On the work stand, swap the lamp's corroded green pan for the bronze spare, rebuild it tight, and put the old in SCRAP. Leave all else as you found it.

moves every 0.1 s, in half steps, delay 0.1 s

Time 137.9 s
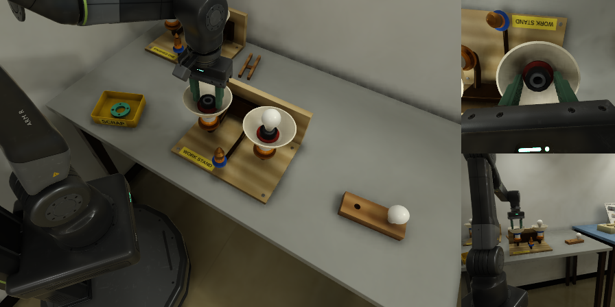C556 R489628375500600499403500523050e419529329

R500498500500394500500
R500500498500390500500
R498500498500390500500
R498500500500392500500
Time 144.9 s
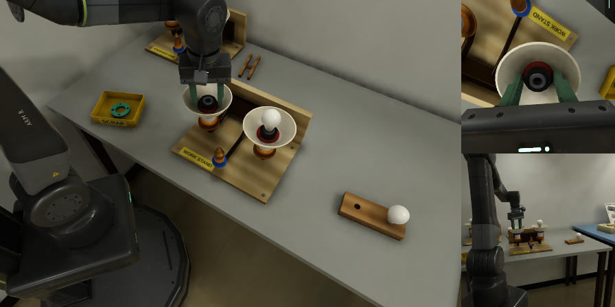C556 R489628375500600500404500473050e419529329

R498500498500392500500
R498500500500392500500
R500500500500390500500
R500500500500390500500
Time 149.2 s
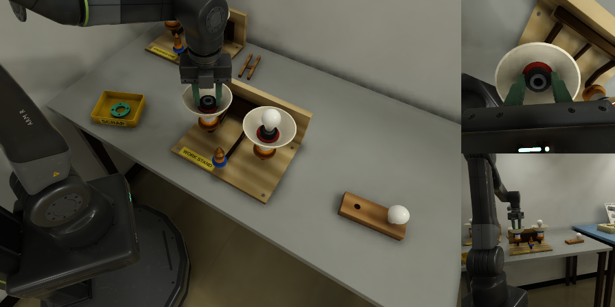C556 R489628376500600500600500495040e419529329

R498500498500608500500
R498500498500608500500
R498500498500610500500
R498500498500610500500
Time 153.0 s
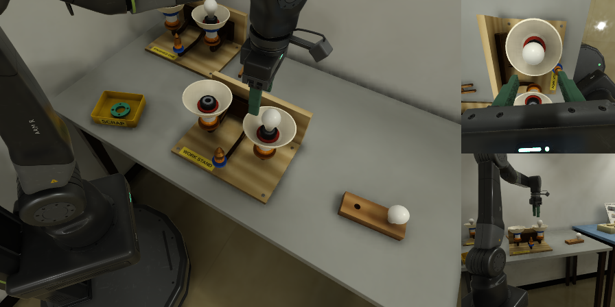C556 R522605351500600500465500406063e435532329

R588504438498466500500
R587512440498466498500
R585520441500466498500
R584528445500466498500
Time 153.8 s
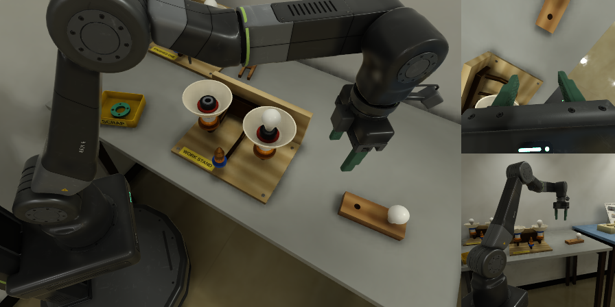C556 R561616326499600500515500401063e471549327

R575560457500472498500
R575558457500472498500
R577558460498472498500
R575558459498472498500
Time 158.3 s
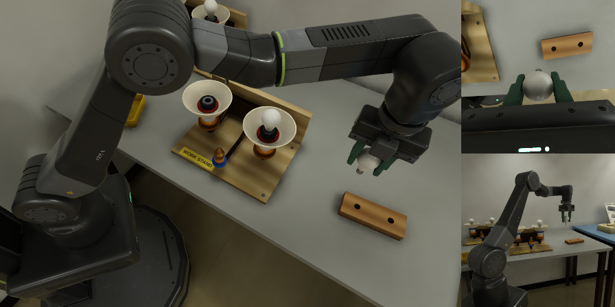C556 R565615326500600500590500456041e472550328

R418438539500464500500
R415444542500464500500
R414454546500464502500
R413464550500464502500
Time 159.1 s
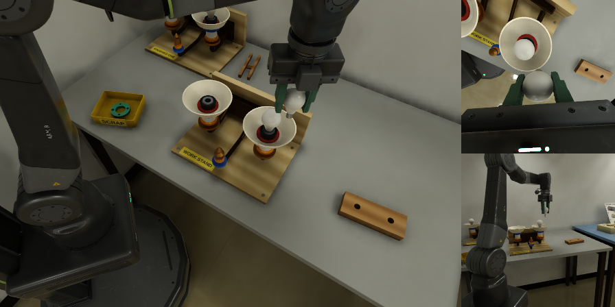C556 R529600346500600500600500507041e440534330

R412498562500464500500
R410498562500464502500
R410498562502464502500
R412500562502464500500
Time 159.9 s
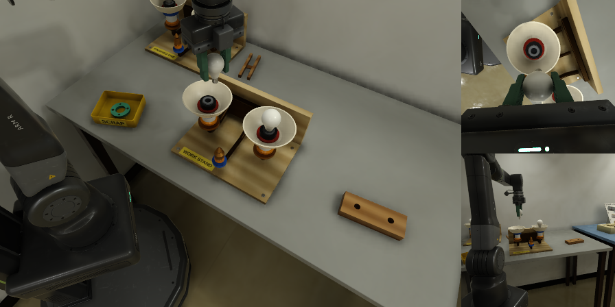C556 R491605373500600500578500563041e415528324

R480566514500476500500
R493550505500486500500
R498526500502494500500
hold
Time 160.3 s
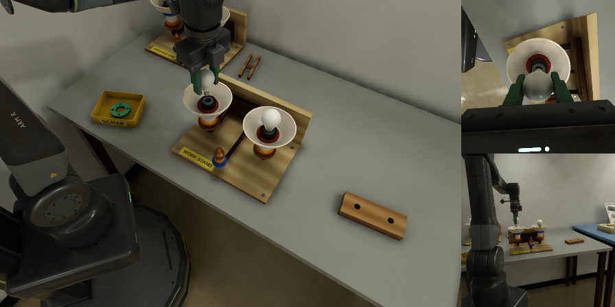C556 R488616376499600499569501572041e416529326

R500498498
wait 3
R500500498
hold
R500500498
hold
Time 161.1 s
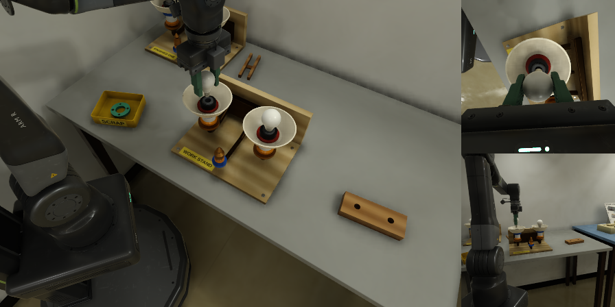C556 R488616375500600500569500572041e416529326

hold
R501506496
R501512496
R501514496
R500514498
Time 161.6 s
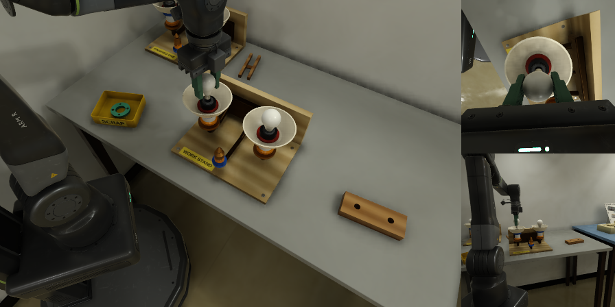C556 R489619375499600500569500572041e416529326

R500514500
R498512502
R498506502
R498502500
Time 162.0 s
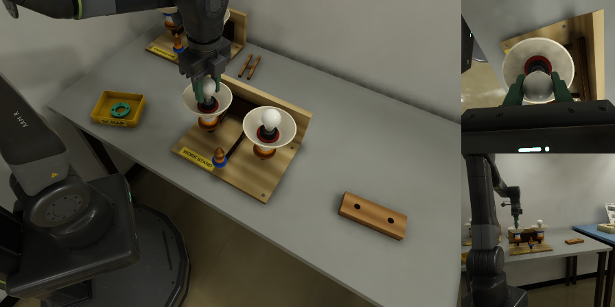C556 R489621375500600500569500572041e417529327

hold
hold
R498502500500538500500
R498502500500576500500
R498502500500596500500
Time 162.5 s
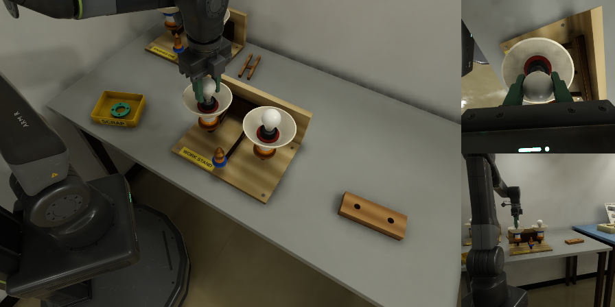C556 R489621375500600500582500557041e417529327

R498502500500606500500
R498502500500610500500
R500502500500612500500
R500502500500612500500
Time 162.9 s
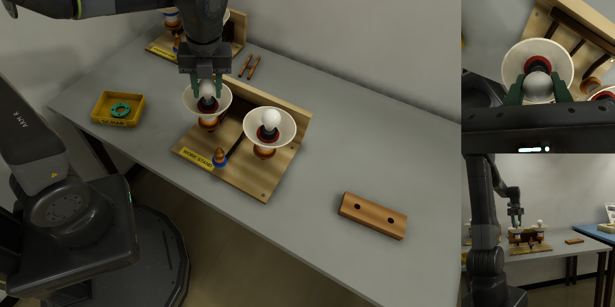C556 R489621375500600500600500491041e417529327

R500502500500610500500
R500502500502610500500
R500502500502610500500
R500504500500610502500
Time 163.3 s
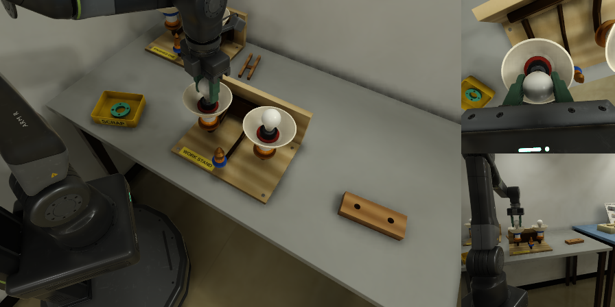C556 R489621375500600500560500420041e417529327

R500504498500612502500
R502504498502612500500
R502504498500610500500
R500504498500610500500
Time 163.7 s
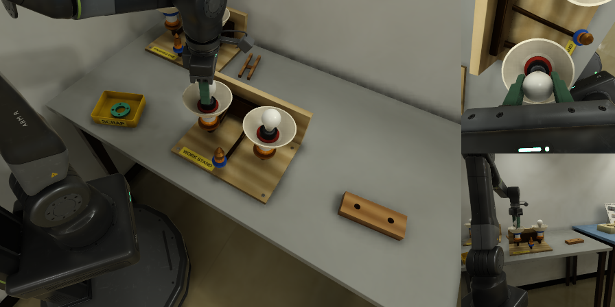C556 R488621375500600500471500404041e417529327

R501504496500610500500
R501504496500612500500
R501504496500612500500
R501504496502610500500
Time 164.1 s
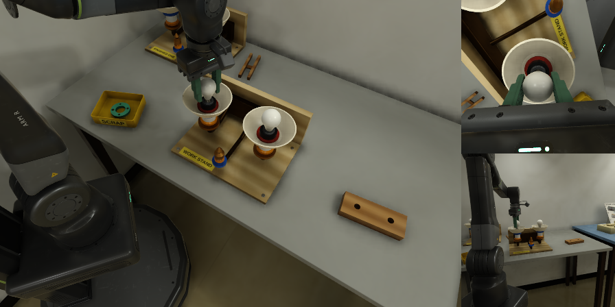C556 R489621376500600500409500458041e417529327

R501504496502608500500
R499504496500602500500
R499504496500590500510
R499504496500552502500
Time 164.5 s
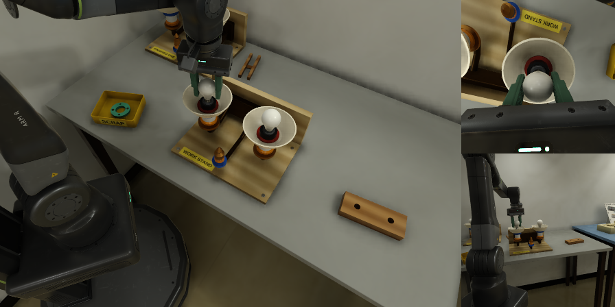C556 R489622376500600500404500526041e417529327

R499504496500510502500
R499504496500464500500
R499502496500428500500
R498498498500408500500
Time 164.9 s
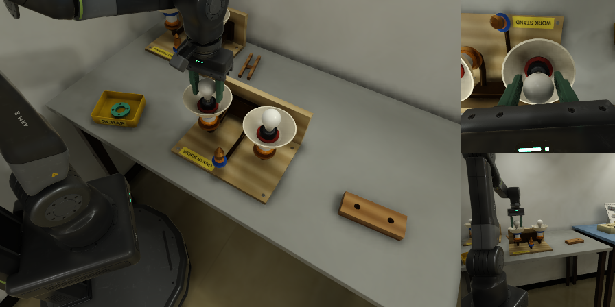C556 R489622375500600500404500529051e417529327

R500498500500396500500
R500500500500392498500
R500500500500392498500
R498498500500390500500
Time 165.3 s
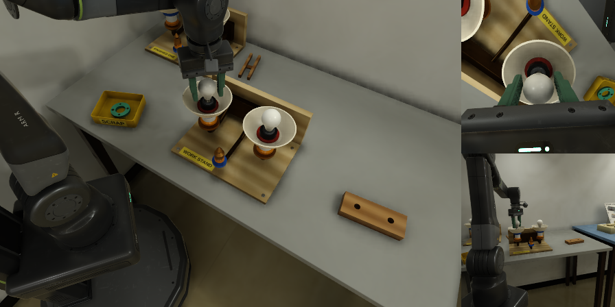C556 R489622375500600500412501452051e417529327

R498498500500390500500
R500500498500392500500
R500500498498392500500
R500500500498390500500
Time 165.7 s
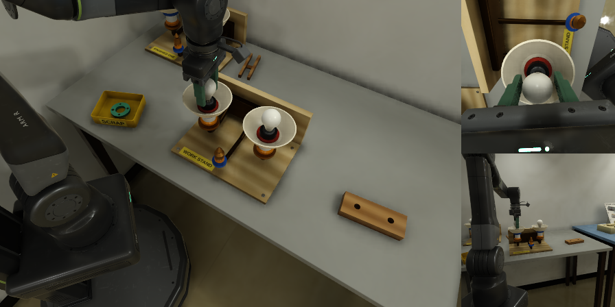C556 R489622375500600501467500406051e417529327

R498498500500390500500
R498498498500392500500
R500500498500392500500
R500500500500390500500
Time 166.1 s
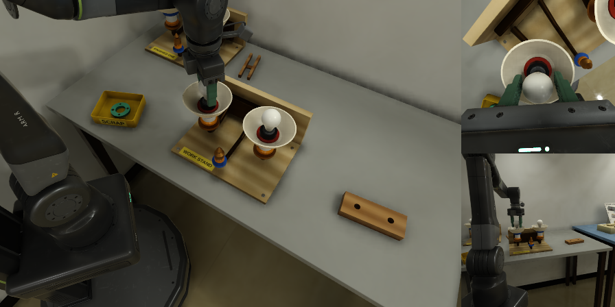C556 R489622375500600500557500417051e417529327

R500498500500390500500
R498498500500390500500
R498500498500392500500
R500500498500392500500
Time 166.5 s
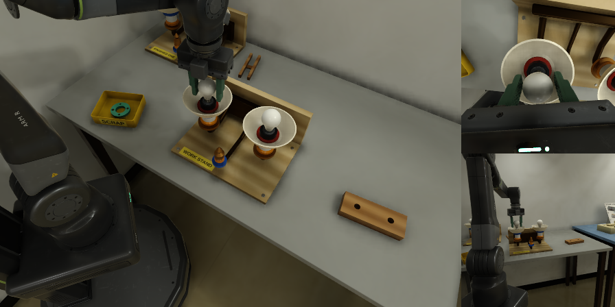C556 R489622375500600500599500487051e417529327

R500500500500390498500
R500500500500390498500
R498498498500392500500
R498498498500392500500
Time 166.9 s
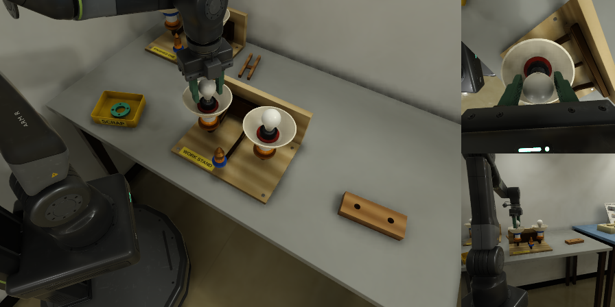C556 R489622375500600500582500557051e417529327

R500500500500390500500
R500500500500390500500
R500498500500392500500
R498498498500402500500
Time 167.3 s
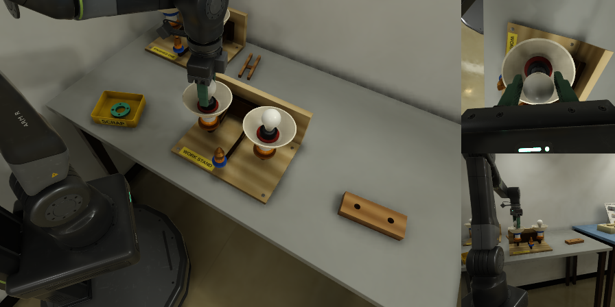C556 R489622375500600500502500600051e417529328

R498500498500416498488
R500500500500448498500
R500498500500480500500
hold
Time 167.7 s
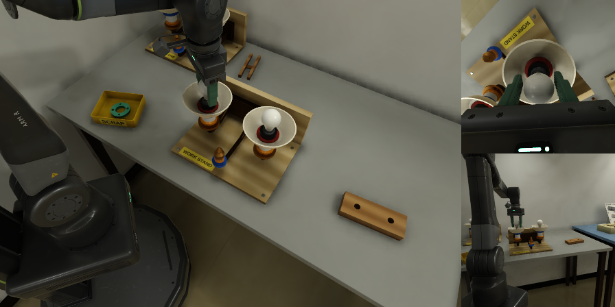C556 R489622375500600500453500588051e417529327

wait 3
R500500498500500500496
hold
hold
R500500498500538500500
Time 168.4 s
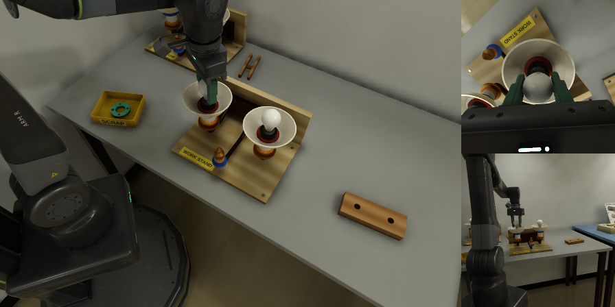C556 R489622375500600500452500588041e417529327

R500500498500578500500
R500500498500598500500
R500500498500606500500
R500500498500610500500
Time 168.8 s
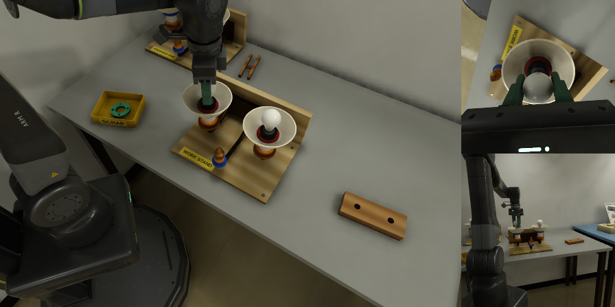C556 R489622375500600500508500600041e417529327

R500500498500612500500
R500500498500612500500
R500500498502610500500
R500500498502610500500
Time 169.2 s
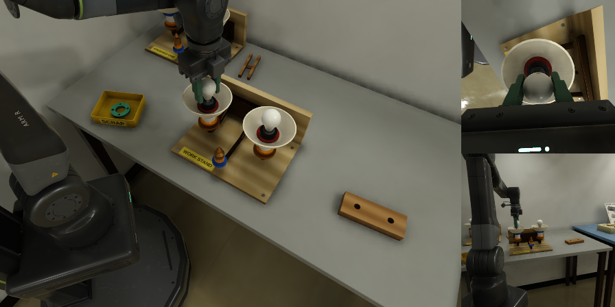C556 R489622375500600500586500552041e417529327

R500500498500610500500
R500500498500610500500
R498500498500612500500
R498500498500610500500
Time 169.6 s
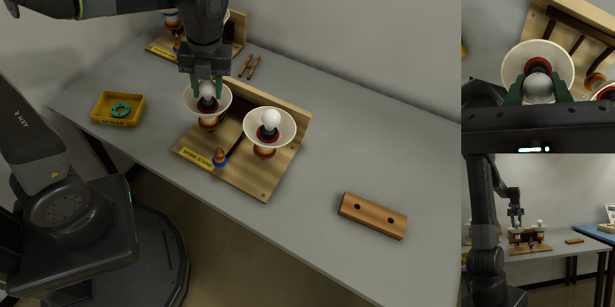C556 R489622375500600500598500481041e417529327

R498500498500608500500
R498500498500610500500
R498500498500610500500
R498502498500608500500
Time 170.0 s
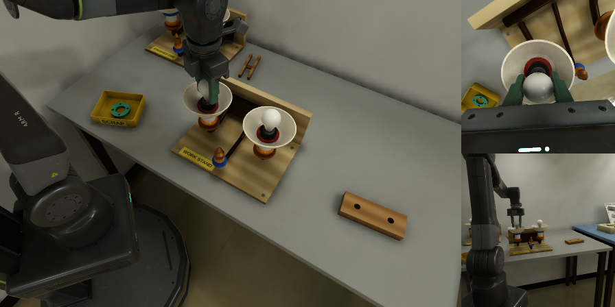C556 R489622375500600500542500409041e417529327

R498502498500608500500
R498502498500610500500
R498502498500610500500
R498502498502610500500
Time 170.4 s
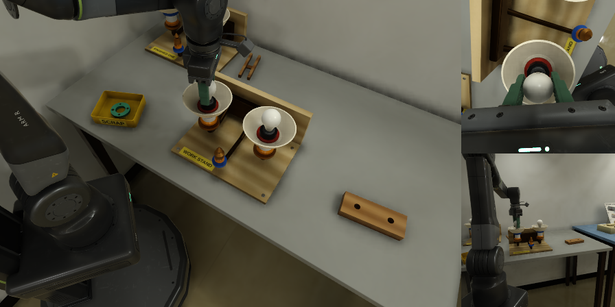C556 R489622375500600500460500408041e417529327

R498502498502610500500
R498502498500608500500
R498502498500608500500
R498502498500610500500
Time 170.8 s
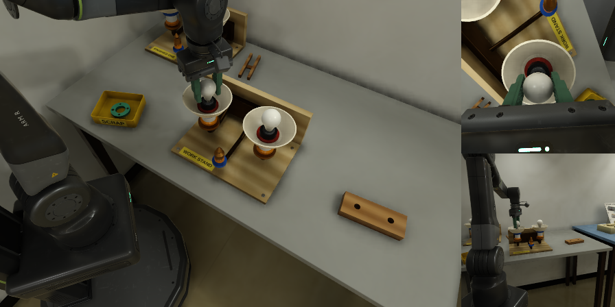C556 R489622375500600500405500468041e417529327

R498502498500608500500
R498502498500600500500
R500502498502588500510
R500500498500552500500
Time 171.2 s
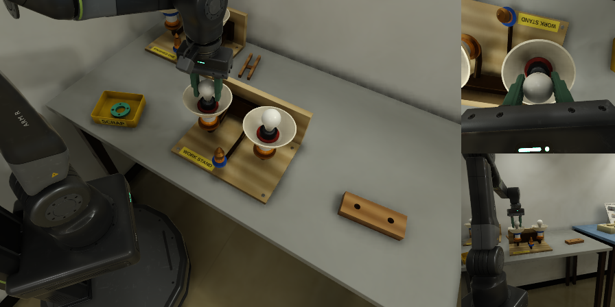C556 R489622375500600500409500542041e417529327

R498500498500508500500
R500500498500462500500
R500500498500428500500
R500500500500406500500
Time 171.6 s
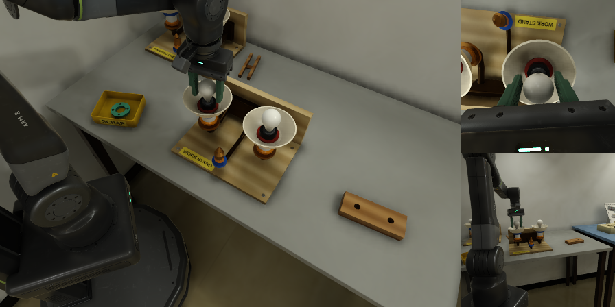C556 R489622375500600500404500529051e417529327

R498500500500396500500
R498500500500392500500
R500498500500390500500
R500498500500390500500
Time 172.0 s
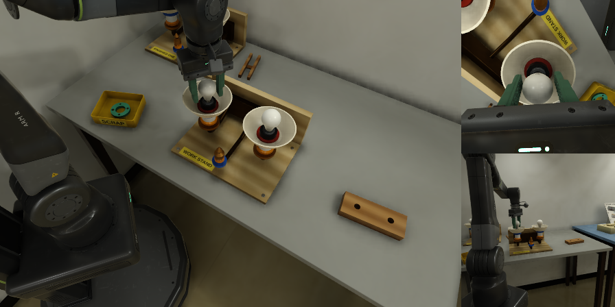C556 R489622375500600500418500443051e417529328

R500500498500392500500
R498500498500392500500
R498500500500390500500
R500500500500390500500
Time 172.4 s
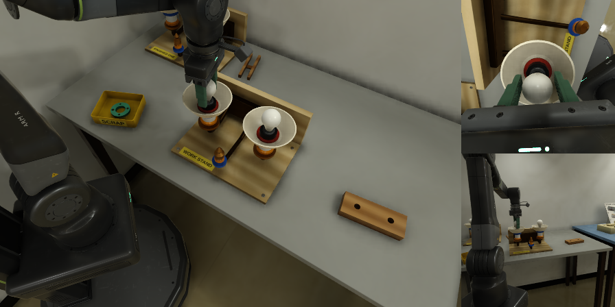C556 R489622375500600500487500401051e417529327

R500500500500392500500
R500498500500392500500
R498498498500390500500
R498500498500390500500
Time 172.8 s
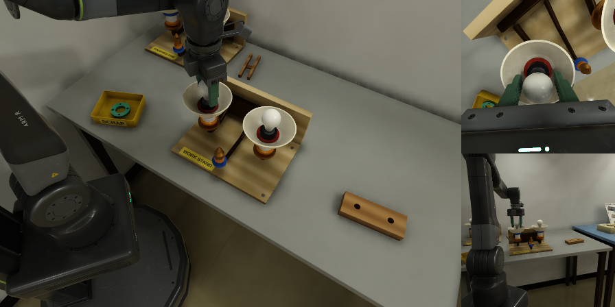C556 R489622375500600500565500424051e417529328

R500500500500392500500
R500500500500392500500
R498498498500390498500
R498498498500390498500
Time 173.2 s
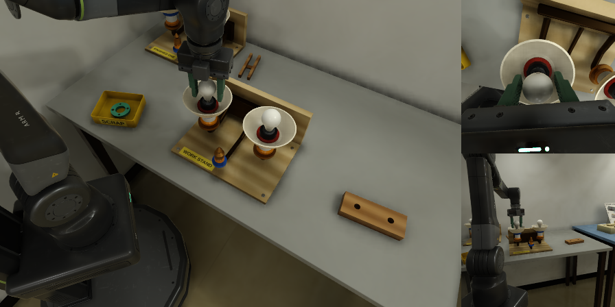C556 R489623375500600500599500487051e418529328

R500500500500390500500
R500500500500392500500
R500500498500392500500
R498498498500390500500
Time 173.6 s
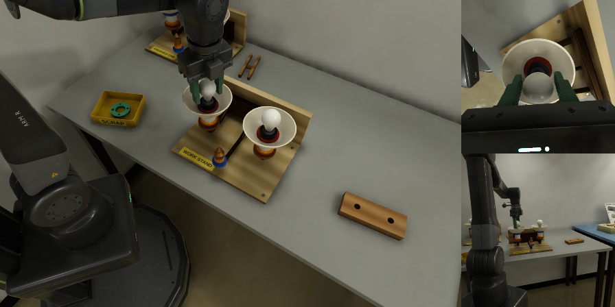C556 R489622375500600500569500573051e417529328

R500500500500390500500
R500500500500392498500
R500500500500394498500
R498498498500400500500
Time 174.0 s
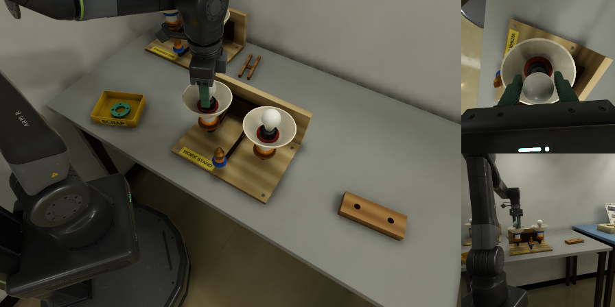C556 R489623375500600500493500600051e417529328

R498498498500414500487
R500500500500448500500
R500500500500480500500
hold
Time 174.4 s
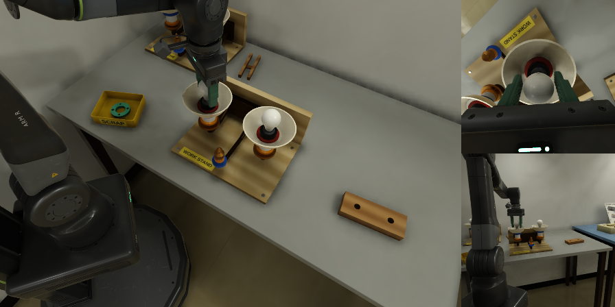C556 R489623375500600500452500588048e418529328

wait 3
R498498498500500500496
hold
hold
R498498498500538500500
R498500498500578500500
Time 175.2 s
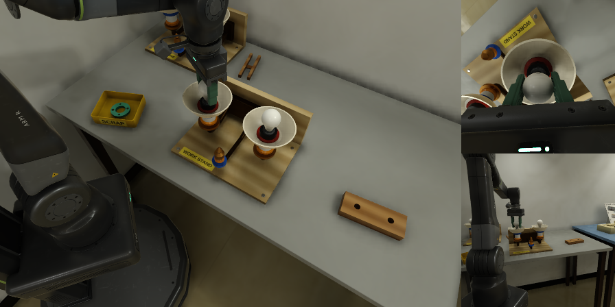C556 R489623375500600500452500588041e417529328

R498500498500598500500
R498500498500606500500
R498500498500610500500
R498500498500610500500
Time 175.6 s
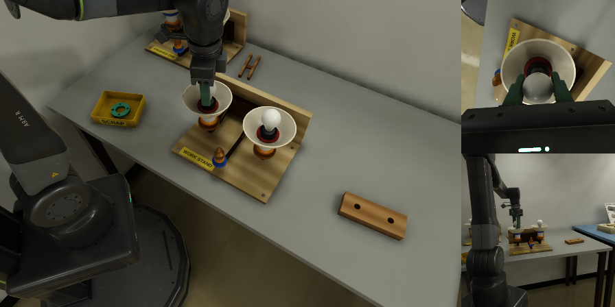C556 R489623375500600500530500596041e418529328

R498500498500608500500
R498500498500608500500
R498500498500610500500
R498500498500610500500
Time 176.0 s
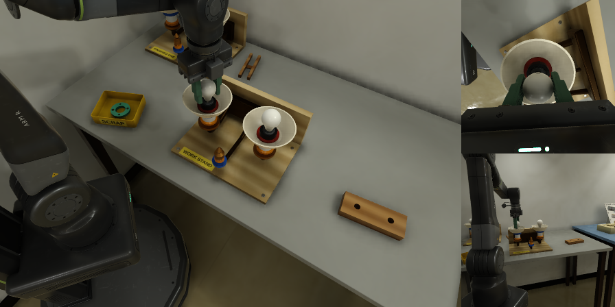C556 R489623375500600500591500542041e418529328

R498500498500610500500
R500500498500610500500
R500500498500608500500
R500500498500608500500
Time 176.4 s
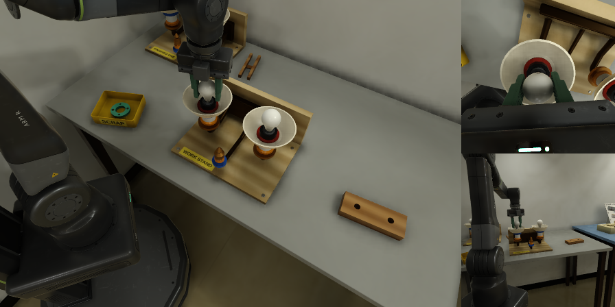C556 R489623375500600500592500460041e418529328

R500500498500610500500
R500500498500610500500
R500500498500608500500
R500500498500608500500
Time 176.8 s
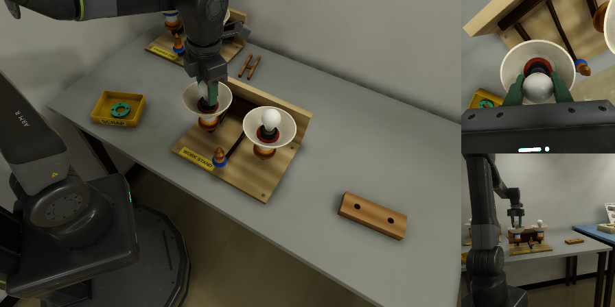C556 R489623375500600500532500405041e418529328

R500500498500610500500
R500500498500610500500
R500500498500610500500
R500500498500610500500
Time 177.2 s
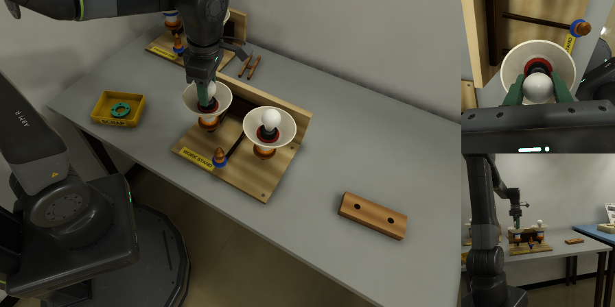C556 R489623375500600500451500413041e418529328

R500500498500608500500
R500500498500608500500
R498500498500610500500
R498500498500608500500
